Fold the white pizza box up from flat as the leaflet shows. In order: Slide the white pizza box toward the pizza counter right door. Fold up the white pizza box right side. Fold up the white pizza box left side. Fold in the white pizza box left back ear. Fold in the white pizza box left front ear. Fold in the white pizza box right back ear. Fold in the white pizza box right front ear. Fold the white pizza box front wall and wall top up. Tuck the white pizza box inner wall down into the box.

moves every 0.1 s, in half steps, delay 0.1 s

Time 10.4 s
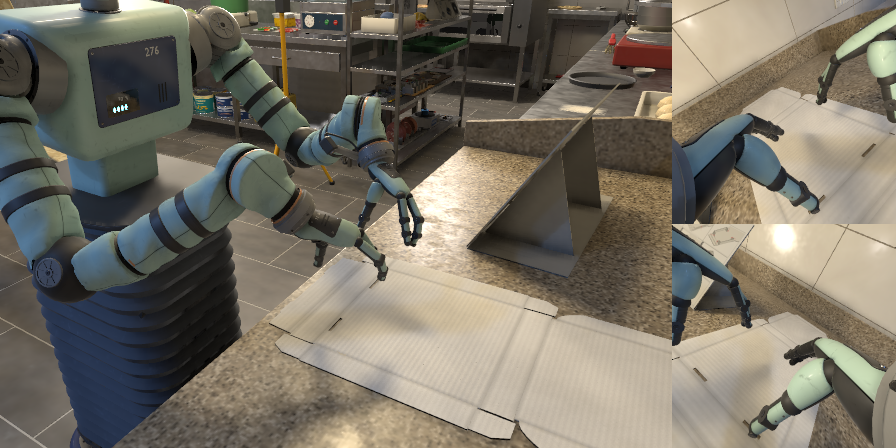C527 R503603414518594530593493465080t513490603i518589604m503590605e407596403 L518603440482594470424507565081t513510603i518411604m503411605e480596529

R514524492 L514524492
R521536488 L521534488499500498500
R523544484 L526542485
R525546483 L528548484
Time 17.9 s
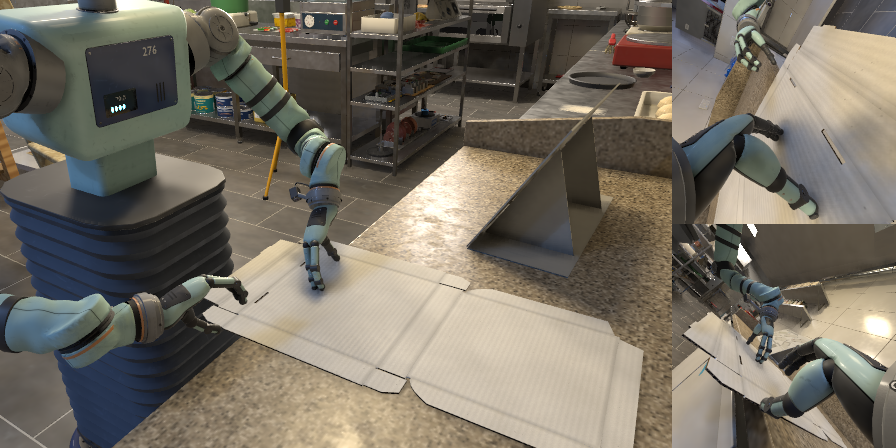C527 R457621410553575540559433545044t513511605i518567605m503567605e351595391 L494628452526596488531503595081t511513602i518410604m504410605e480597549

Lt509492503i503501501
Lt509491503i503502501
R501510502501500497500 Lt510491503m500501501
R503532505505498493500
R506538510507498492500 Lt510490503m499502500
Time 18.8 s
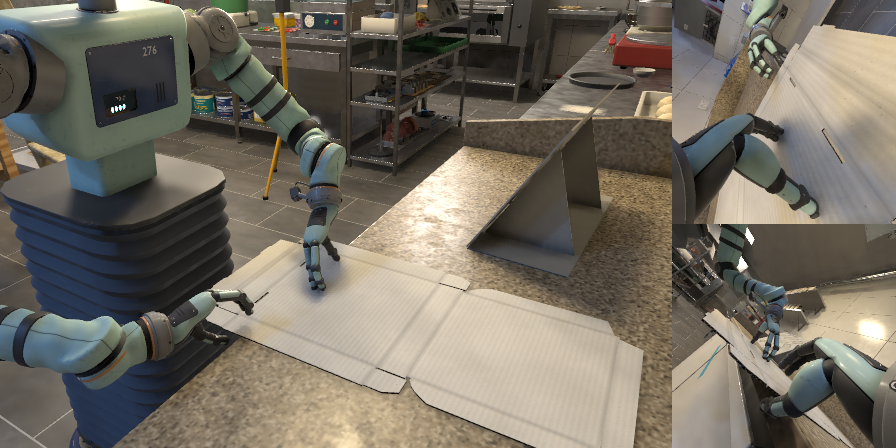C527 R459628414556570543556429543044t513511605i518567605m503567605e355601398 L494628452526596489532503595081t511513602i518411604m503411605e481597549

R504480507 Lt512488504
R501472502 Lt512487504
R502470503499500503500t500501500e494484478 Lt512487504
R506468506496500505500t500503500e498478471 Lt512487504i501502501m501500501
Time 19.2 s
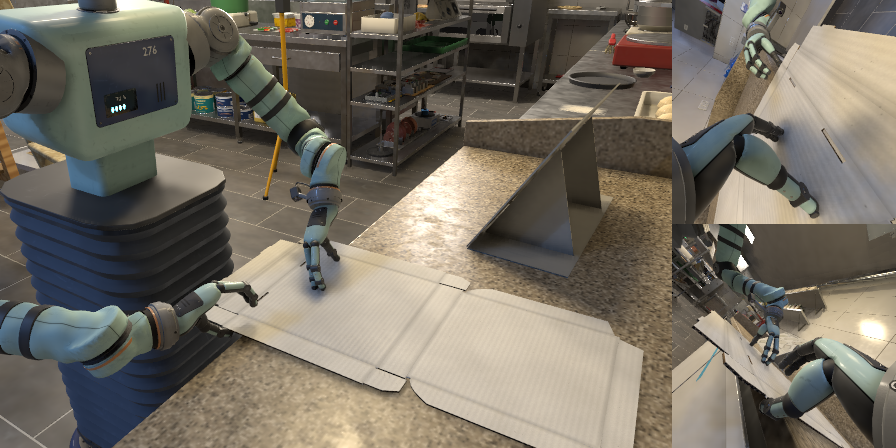C527 R460625416556571543556429543047t512507605i518567605m503567605e354599396 L494629451526596488532503595081t512512602i518411604m503411605e481597549

R509466511494500506500t501506500e502478471 Lt512486504
R513468518495502507500t501509500e505478472
R516472523495506507500t502513500
R518478529495508507500t503516500
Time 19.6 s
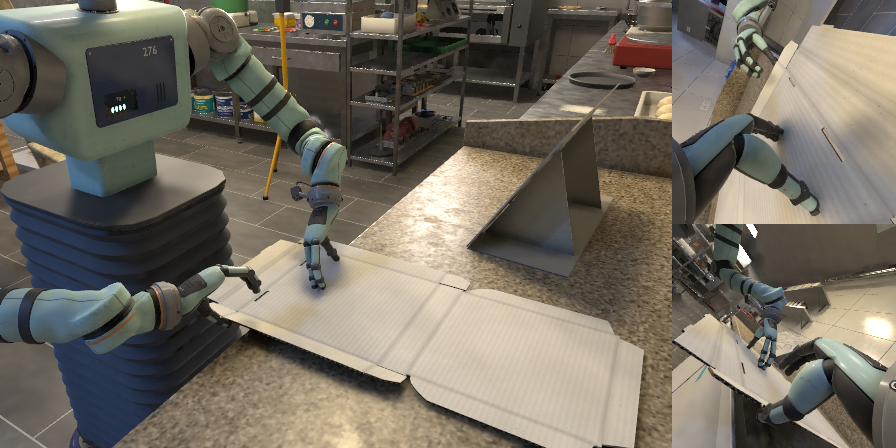C527 R462619418553575540560434545054t511500604i518567605m503567605e355595390 L494628452526596487532504595081t512512603i518410604m503410605e481597549

R520488532495510507500t503518499 Lt512486503
R521494534493508508500t504520499 Lm501500500
R522502536494502510500t505521499 Lt512485503
R524510535494500510500t506520499 Lt513484503
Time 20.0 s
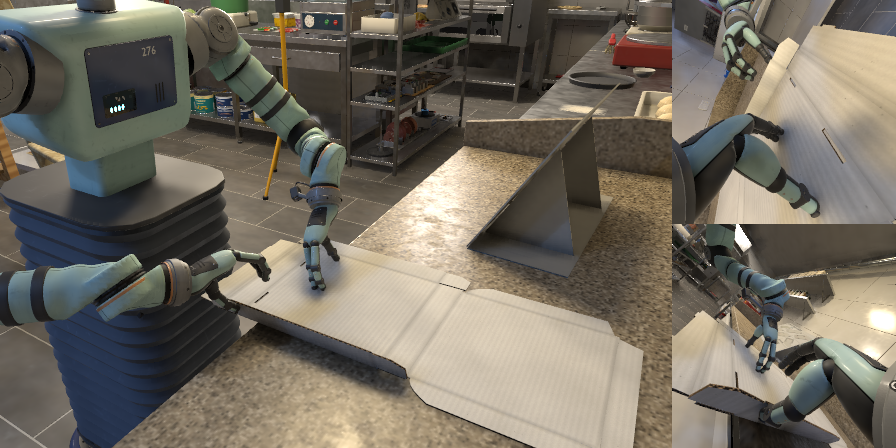C527 R465617423550580533567440545049t510506604i518567605m503567605e359590384 L494628452527596488532503595081t512512602i518411604m503411606e481597549

R522516531495500507500t506518499
R516514523497500506500 Lt513483504
R511508515t505516499 Li500503501
hold
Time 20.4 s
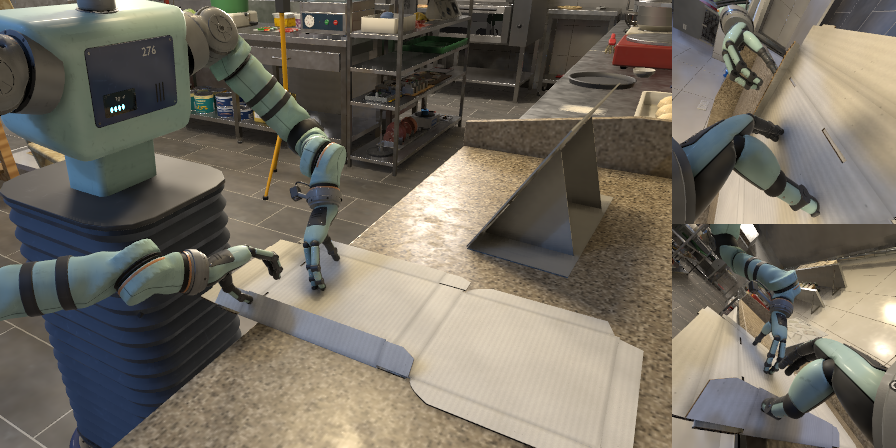C527 R468620427545584530570446547043t511511604i518567605m503567605e364590383 L494628452527596489532502595081t512512603i518410604m503411605e481597549

Rt506515498 Lt513483504m502500500
Rt507515498 Lt514482504
R505498504501500502500
R501488497498502505500 Li500504502
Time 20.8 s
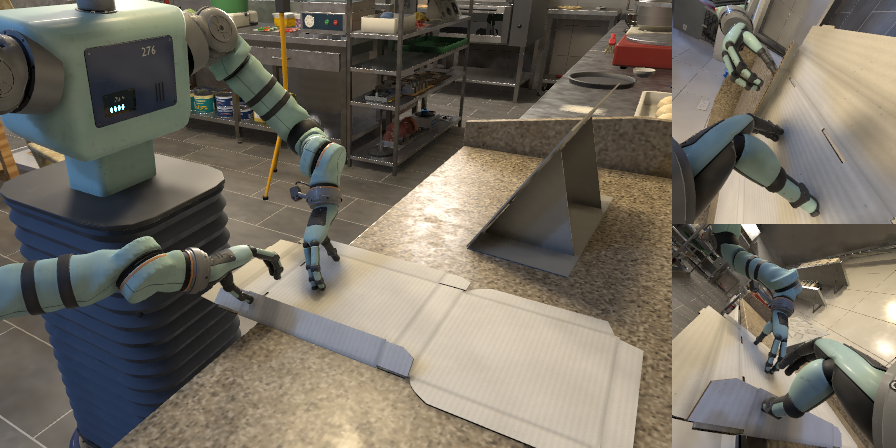C527 R468620427544585529570447547041t511513604i518567605m503567605e364590383 L494628452527596489532502595081t512512603i518410604m504410605e481597549

R496482489495502507500t506509499 Lm501500500
R491478480493500511500t504504500 Lt514482504
R491476480492500514500t502497501i500503500m500503500
R496474484492500514500t499485501i500509500m500509500
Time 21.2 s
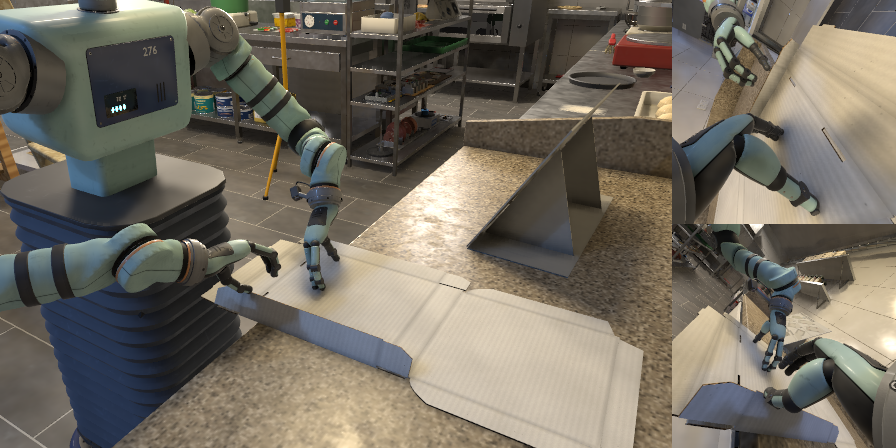C527 R466616424538589525574454549032t517523603i518567605m503567605e364584378 L494628452527596489532502595081t513511603i518411604m504410605e481597549

R504478495489498513500t496476501i500514500m500514500 L501510502t504488502i500508501m500506500
R520486512483494510500t496474500i500516500m500517500 L501492502t501486502i500512501m500512500
R531492519479492507500t497479498i500513499m500514500 L502480512492498507500t500486501i500512501m499512500
R532492521476494507500 L506476531484496512500t499489500i500508499m499512500
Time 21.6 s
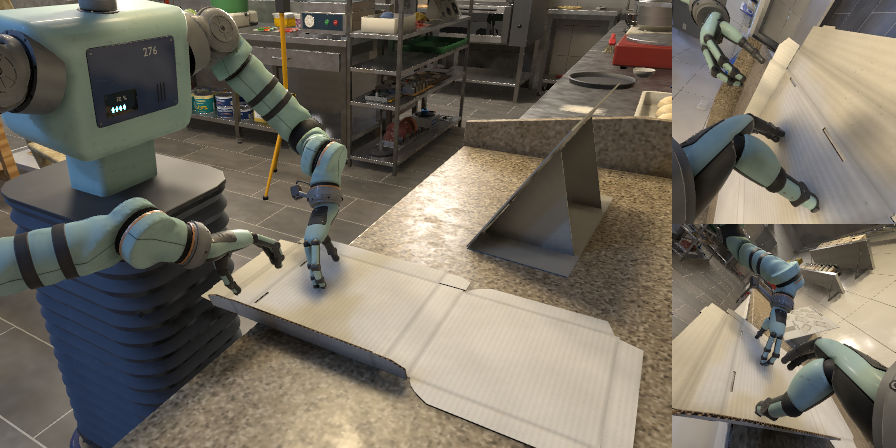C527 R468613424530594516576466556075t514497605i518585605m503584605e373581376 L494627452525596488532503595070t514502605i518420606m504418605e482596550

R527494524476492507500 L506478547478496515500t499491499i500508499m500512500
R523496524478492506500 L506478552478496515500t500494500i500504500m500505500
R521502520479492503500 L507480549478496515500t500494500i500505500m500505500e478498558
R521510516479490503500 L508482546479498516500t500491500i500505500e475498553
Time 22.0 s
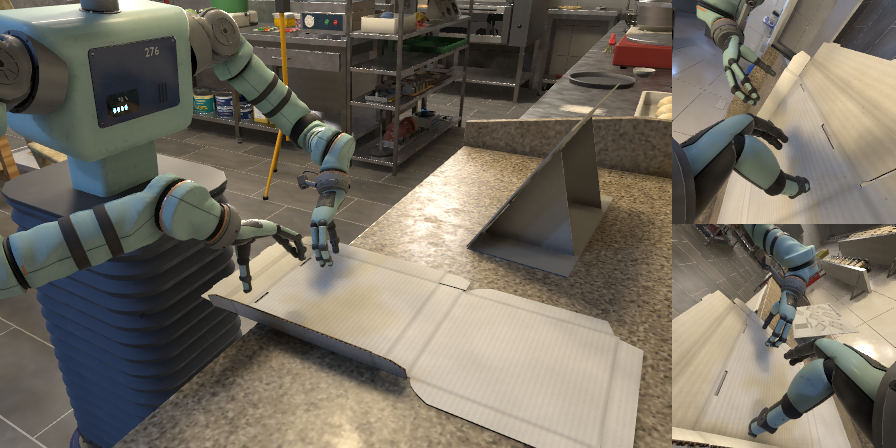C527 R475612427525597502574480564080t513489603i518589604m503590605e385581377 L496623461516596475528520594050t513492604i518429605m503429605e478595564

R520516514479490503500 L507486544479498516500t501477496i500515498m500508499e476496551
R519522512479490503500 L508490542478498515500t500498500i500502500m500501500
R515534510481492504500 L507492540478498515500t500507500
R512548505487494501500 L506496538478498515500
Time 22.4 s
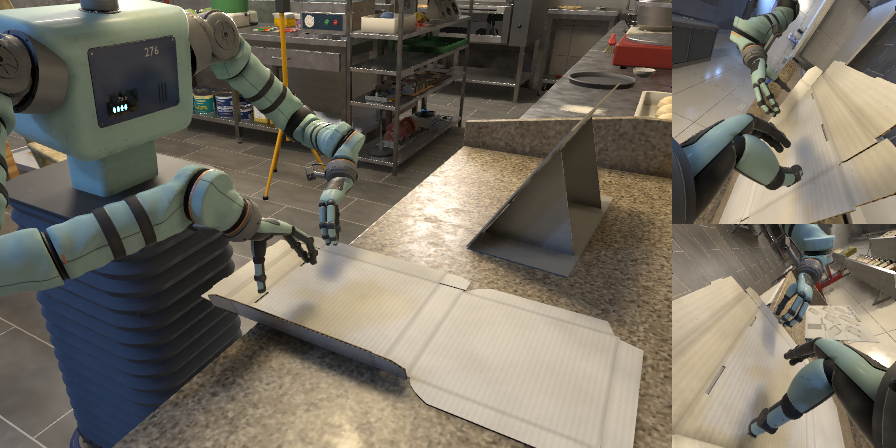C527 R479617430523597488569493572080t513489603i518589604m503590605e393581379 L497620470505592460523538590032t513480604i518437605m503434605e473594575

R507550501493496499500 L504500535477498513500
R502538499 L503502530477498513500i500499500
R498526501 L504504528478498515500t500501501
R498520501 L502506529477500513500
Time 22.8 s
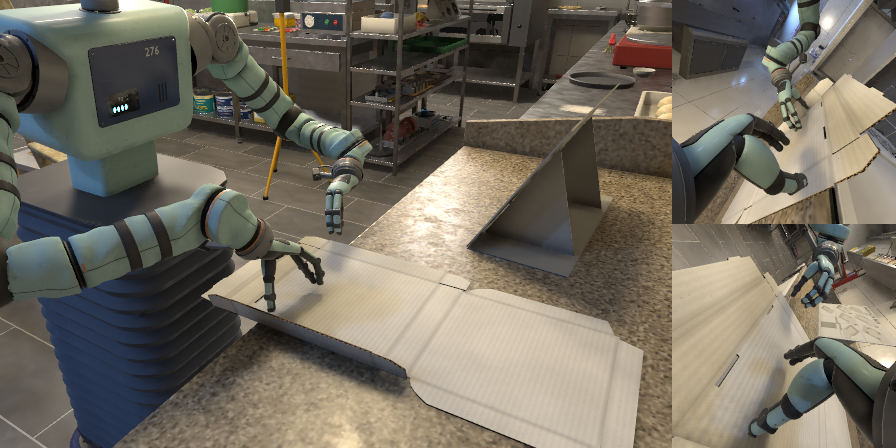C527 R481627430523596484567496574080t513489603i518589604m503590605e393585382 L499620477497584445517554582044t513489604i518433605m503432605e465597580

R498516501 L502506529479500512500
R497520499 L503504521484500509500
R497520495t502503501 L501502511490500506500
hold
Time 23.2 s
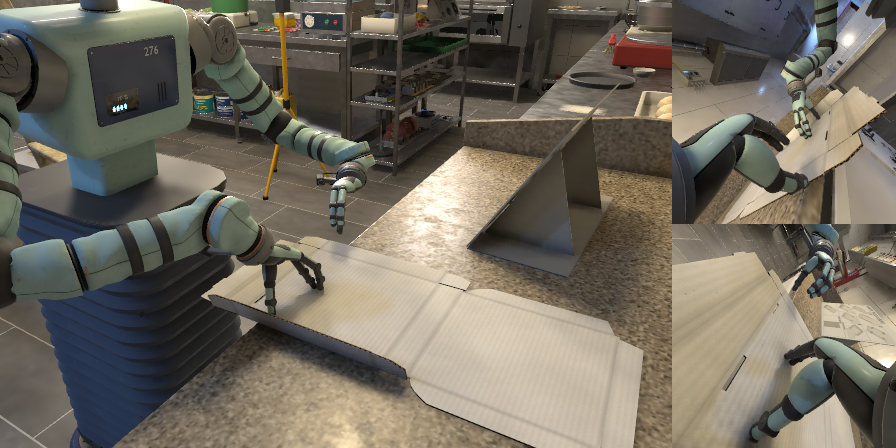C527 R481628431523596483567497574080t510487602i517589604m503590605e394586383 L499621482491575434512567574044t513489605i518433605m503432605e459600580

Rt504504502
R499518494t505504502i502500500
Rt506505502 L501498497
Rt506505502
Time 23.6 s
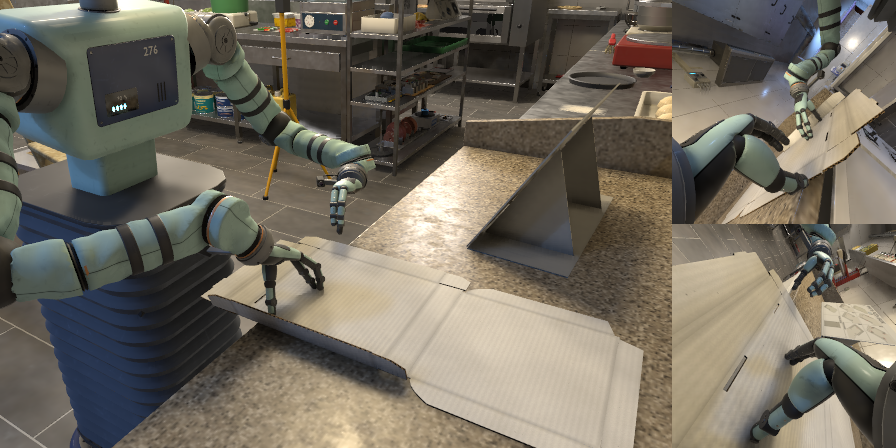C527 R481628431523596483568497574080t510487602i517589604m503590605e394586383 L499621482490574433511567573044t513489605i518433605m503432605e459600579

Rt507506502i502500500 L501498497
Rm501499501 L502498495
Rt508507502i503500500 L502498495
hold
Rt508508503
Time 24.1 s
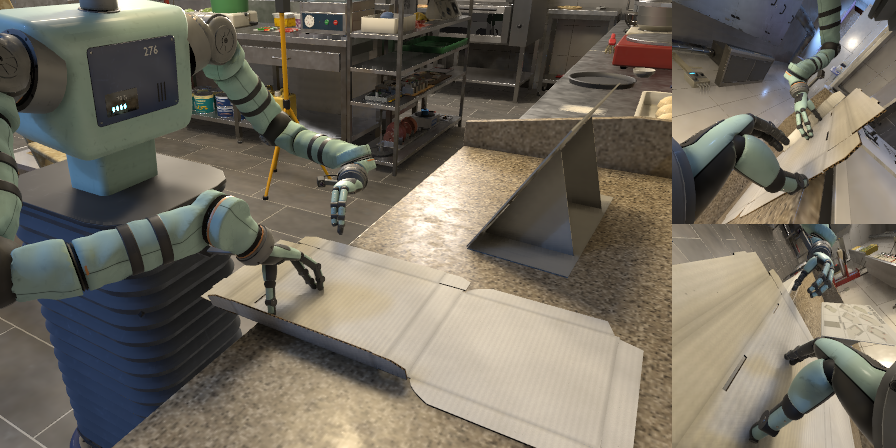C527 R481628431523596483567497574080t511487602i518589604m504590605e394586383 L499621482490574433511567573044t513489605i518433605m503432605e459600579

hold
Rt509509503
R497520495503500501500
L500508496497500499500
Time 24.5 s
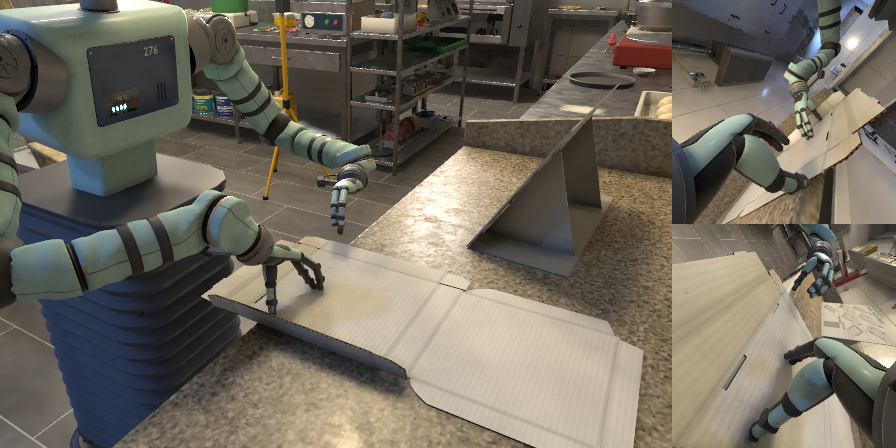C527 R481628430523596483567497574080t511488602i518589604m504590605e394586383 L499621482490574433511567573044t513489605i518433605m503432605e459600579

Rt509510503 L496528493493500499500
Rt510510503 L492536491492500502500
Ri502501500 L491530484
L490518478
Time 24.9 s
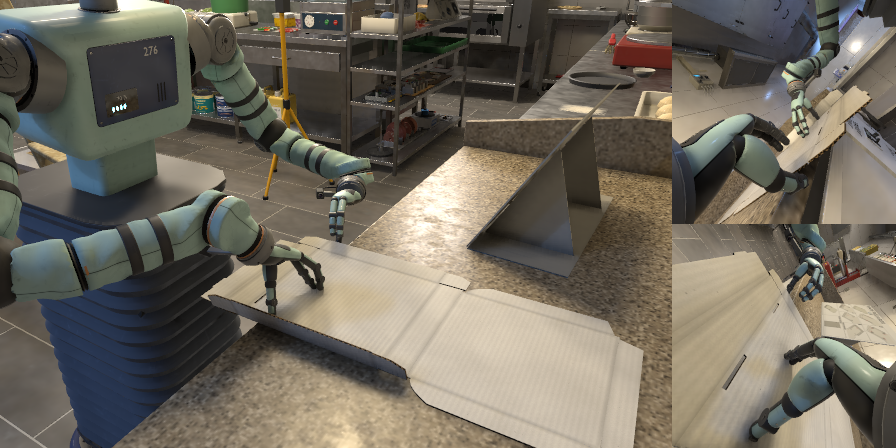C527 R481628430523596483567497574080t511488603i518589604m504590605e394586383 L498628480489570430511571570044t513489605i518433605m503432605e456604575

Rt510511503 L489502476500500500500
Rt511510502m500498500 L489490481
Rm499497500 L495480491
Ri501499500 L501476497
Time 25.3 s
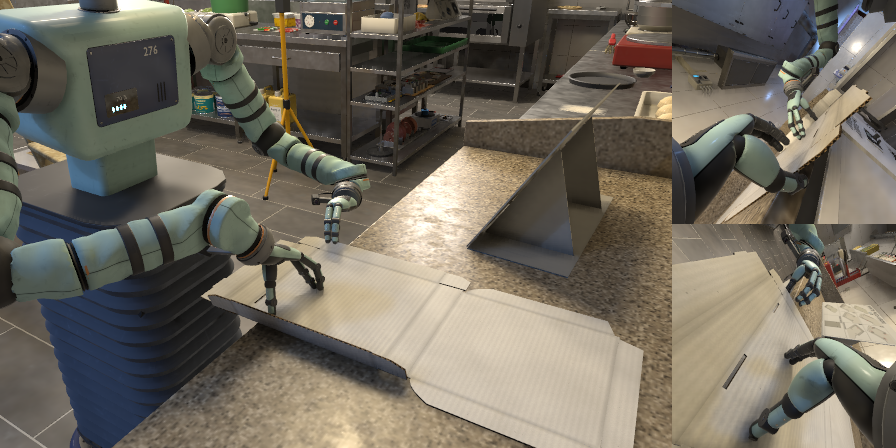C527 R481628430522596482567498574080t511488602i518590604m504591605e394585383 L496627477489570430511571570045t513490605i518433605m503432605e456604574

Rt511509502 L500472496502500499500
Rt511508502i501498501 L498468492504498500500t500496499
Rt511507501i501497501 L496466489508500498500
Rt511505501 L490468483509498500500t501491499
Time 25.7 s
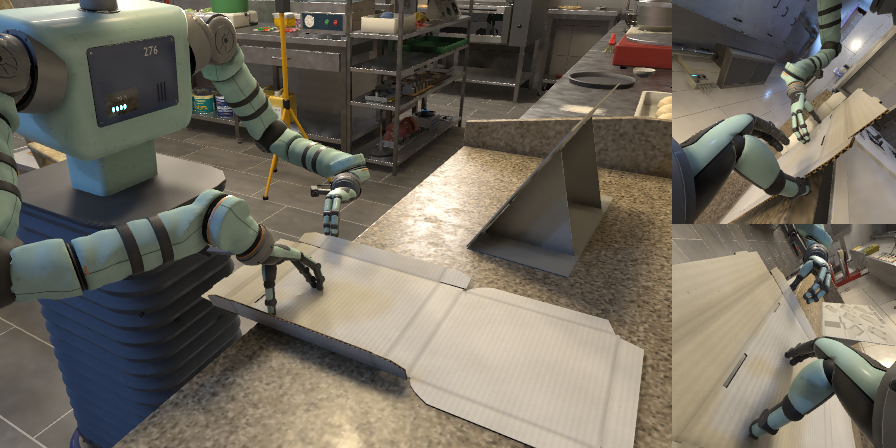C527 R481628430523596483567497574080t512489603i518591603m503590605e394585383 L496621475490573432511569572052t512497604i518433605m503432605e458602575

Rt511504500i502496501m501498501 L487472477509494500500t501488500
Ri502495502 L487478473509492500500t502486500
L486486467511492499500t503484500
Rt513505501i501495502m501499501 L482492464511492499500t504482499
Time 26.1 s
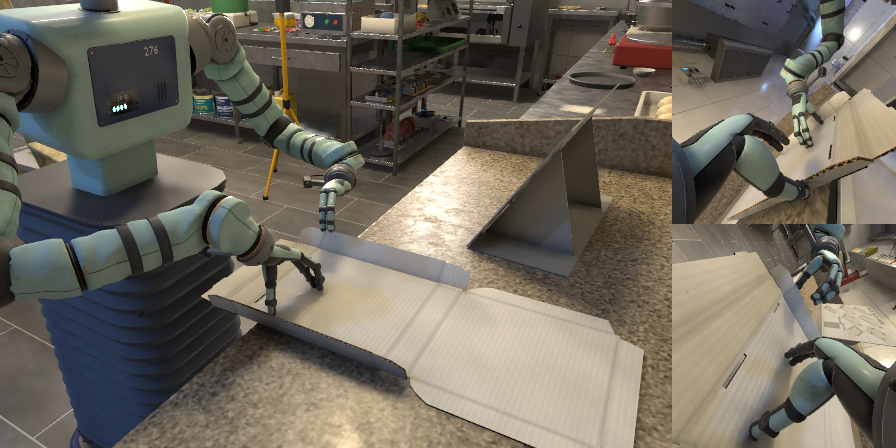C527 R481628430523596483567497574080t512487602i518590604m503588605e394585383 L493618471494578437508563577053t510498604i518433605m503432605e461600576

Rt512506501 L481500462512496500500t505480499
Rt510506502m501500501 L481508462512498500500t505479499
Rt510506501m501501500 L483514466511500499500t506481499
Rt506507501 L487514473507500501500t506482499
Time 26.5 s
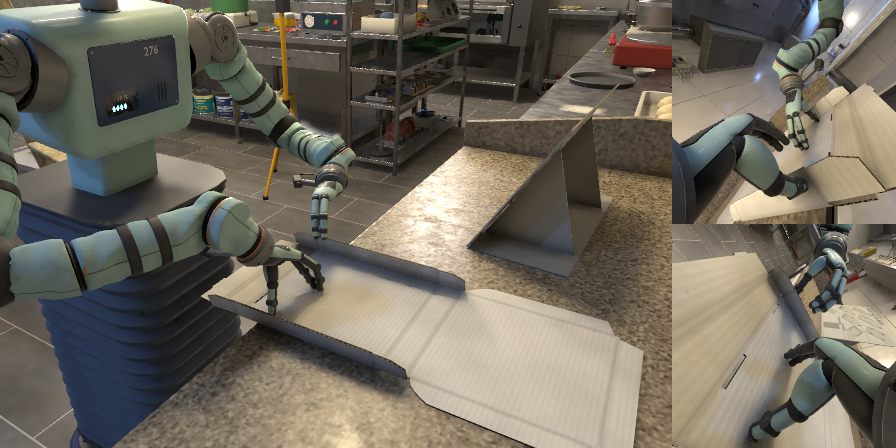C527 R481628430524596484567496574080t512487601i518589604m503588606e394586383 L490619465497583444507556583047t511492604i518433605m503432605e465600573

Rt507506501 L493510483t506482499
Rt503507501m502502500
Rt506506502 Lt507483498
Rt506506502i501495502 Lt507484498
